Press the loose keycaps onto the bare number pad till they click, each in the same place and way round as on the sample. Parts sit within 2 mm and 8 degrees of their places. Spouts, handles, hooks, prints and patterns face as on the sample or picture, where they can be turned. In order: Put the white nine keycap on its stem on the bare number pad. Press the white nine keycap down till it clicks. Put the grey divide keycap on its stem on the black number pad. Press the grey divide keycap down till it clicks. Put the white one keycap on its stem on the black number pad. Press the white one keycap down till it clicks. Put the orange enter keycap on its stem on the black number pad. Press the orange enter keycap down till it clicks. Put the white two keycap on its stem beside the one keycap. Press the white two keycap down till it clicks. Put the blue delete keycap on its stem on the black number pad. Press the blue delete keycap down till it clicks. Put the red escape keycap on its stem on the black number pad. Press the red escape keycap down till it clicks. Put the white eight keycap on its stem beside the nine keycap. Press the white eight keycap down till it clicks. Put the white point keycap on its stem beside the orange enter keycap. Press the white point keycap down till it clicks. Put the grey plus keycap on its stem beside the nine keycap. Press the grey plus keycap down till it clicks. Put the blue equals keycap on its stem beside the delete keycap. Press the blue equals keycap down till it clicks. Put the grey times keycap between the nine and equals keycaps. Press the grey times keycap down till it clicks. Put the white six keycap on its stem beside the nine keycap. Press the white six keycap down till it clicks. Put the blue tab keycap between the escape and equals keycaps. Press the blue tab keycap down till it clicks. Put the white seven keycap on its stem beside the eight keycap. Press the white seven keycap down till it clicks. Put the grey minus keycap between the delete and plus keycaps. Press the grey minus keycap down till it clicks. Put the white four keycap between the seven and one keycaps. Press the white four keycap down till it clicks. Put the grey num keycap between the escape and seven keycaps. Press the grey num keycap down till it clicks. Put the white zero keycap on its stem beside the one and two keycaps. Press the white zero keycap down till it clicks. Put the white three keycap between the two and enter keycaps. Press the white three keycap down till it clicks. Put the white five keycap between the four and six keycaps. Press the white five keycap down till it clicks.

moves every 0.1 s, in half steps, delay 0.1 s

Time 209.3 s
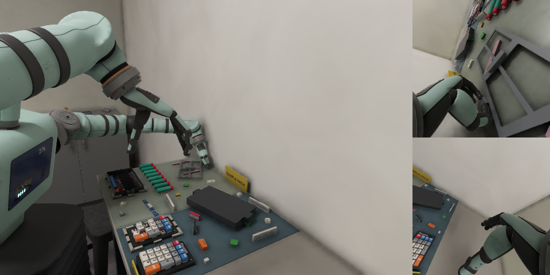C518 R480540357500600500600500508080t513490603i518589604m503590605e429518288 L504623523529595509471500596005t515474590i515450591m506463559e419572518

Li500504499m500500497
L497494497t500496499
L497484497
L497468497i501504498m500499498
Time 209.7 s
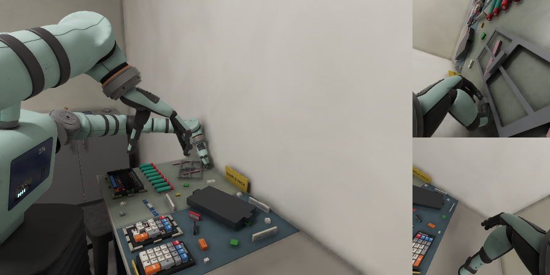C518 R480540357500600500600500508080t513490603i518589604m503590605e429518288 L504622523529595509471500596005t515474590i515450592m506463556e419571519

L496448493500502500500
L494438486500506500500
L489446468499510499500
L484462444500516500500
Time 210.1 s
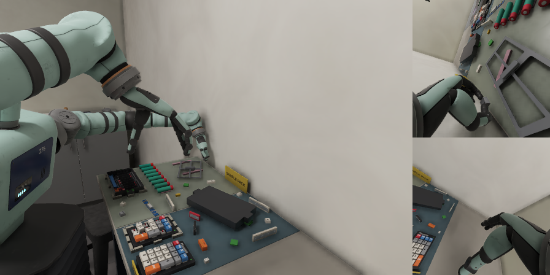C518 R480540357500600500600500508080t513490603i518589604m503590605e429518288 L503611519530595508475500597005t515474590i515450592m506462554e416566521

L479478423500524500500
L473490409500530500500
L470496400500532500500
L472496399497532500500
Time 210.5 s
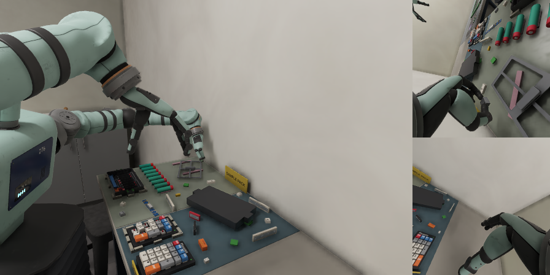C518 R480540357500600500600500508080t513490603i518589604m503590605e429518288 L498609500531595503495499600005t515474590i515450592m506462554e413566523

L473496397497532500500
L473498397499534501500
L473498397499534501500e526506484
L472498399500532500500
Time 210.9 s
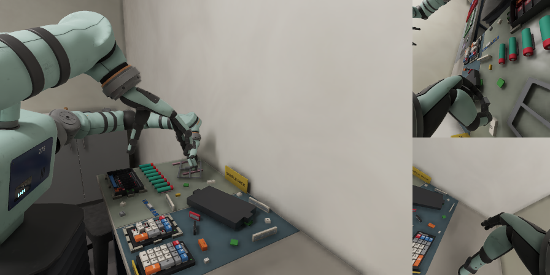C518 R480540357500600500600500508080t513490603i518589604m503590605e429518288 L493609481530595495517499599005t515474590i515450592m506462554e415567522

L472498399499532499500
L472496399497532500500
L472496399499532501500
L473498400500532500500
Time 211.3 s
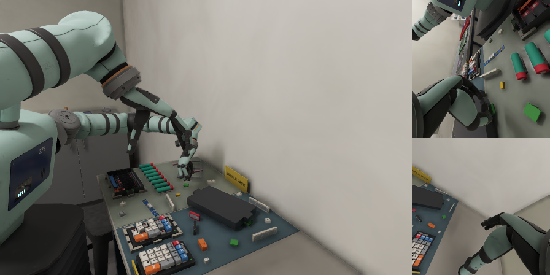C518 R480540356500600500600500508080t513490603i518589604m503590605e429518288 L486609455528595487543499590005t515474590i515450592m506462554e423570516

L474498399500532500500
L473498400499532501500
L473496400499532501500
L473496400500532500500e549504439
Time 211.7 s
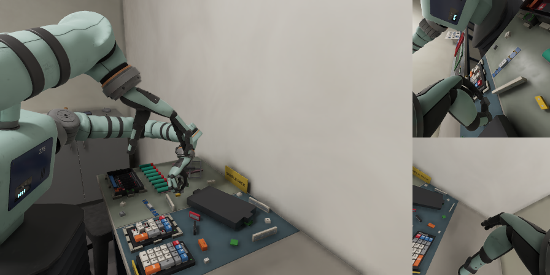C518 R480540356500600500600500508080t513490603i518589604m503590605e429518288 L481609435524595481562500578005t515474590i515450592m506462554e431572508

L473496400499532499500e548502435
L473496403499532499500
L475498407500530500500
L478502416499526501500
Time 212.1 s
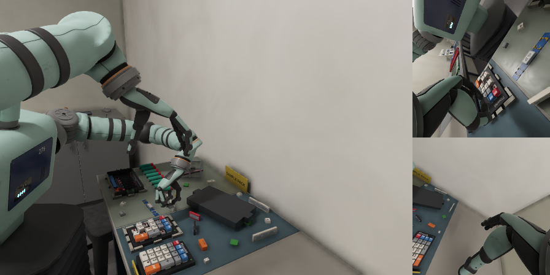C518 R480540356500600500600500508080t513490603i518589604m503590605e429518288 L475609410518595476581499559005t515474590i515450592m506462554e444573490

L481514435497520500500
L486522459499512499500
L492524482500506500500
L496520496
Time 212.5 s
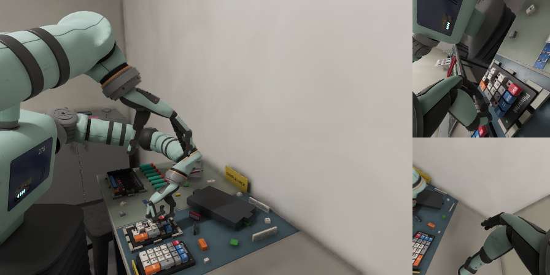C518 R480540356500600500600500508080t513490603i518589604m503590605e429518288 L472613400515595473587500550005t515474590i515450592m506462554e447575481

L497512500
L499504501499500499500
L499500501
hold
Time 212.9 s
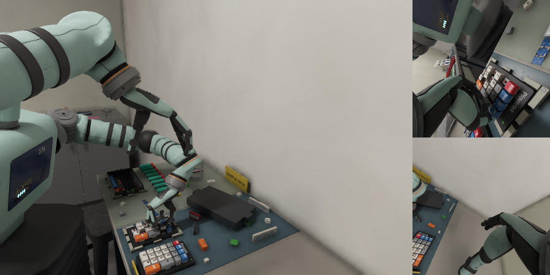C518 R480540356500600500600500508080t513490603i518589604m503590605e429518288 L472616400515595473587500549005t515474590i515450592m506462554e446578480

hold
hold
L497498503
L497498506
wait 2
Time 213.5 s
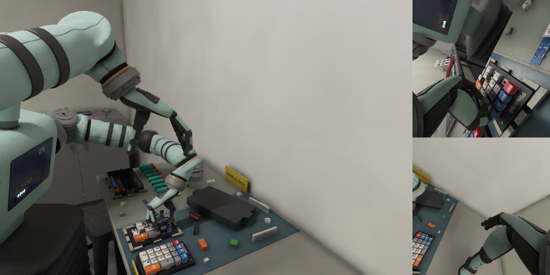C518 R480540356500600500600500508080t513490603i518589604m503590605e429518288 L472616400515595473587500549005t515474590i515450592m506462554e446578481

L499498501
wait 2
L497500500500502500500
L497502500500504500500
L497504500
L497506500
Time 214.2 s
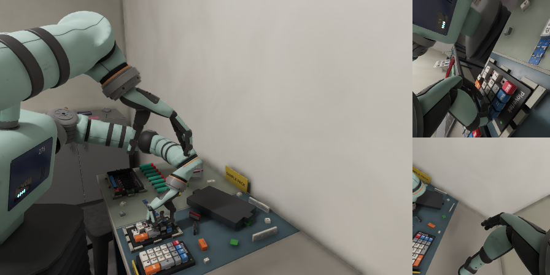C518 R480540356500600500600500508080t513490603i518589604m503590605e429518288 L472616400515595473588500548005t515474590i515450592m506462554e446578480

hold
L499500501
hold
hold
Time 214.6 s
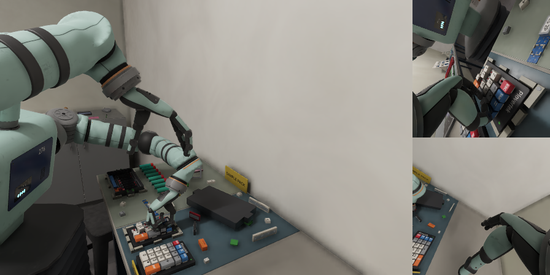C518 R480540356500600500600500508080t513490603i518589604m503590605e429518288 L472618400515595473588500548005t515474590i515450592m506462554e446579480

L499500501503500500500t500497499i500503499
L499500501504500501500t500499500i500501500
Lt500501500i500499500
L500498500i500498500
